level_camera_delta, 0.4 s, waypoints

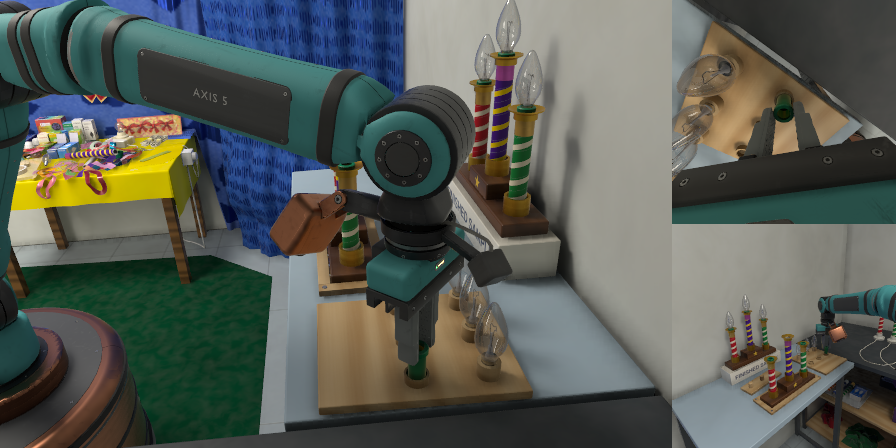R 64 366 435, 0 100 1, -63 1 -78, 24. Camera 430, -3 45 89, 100 6 0

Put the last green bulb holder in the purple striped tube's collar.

R496402519500500500476
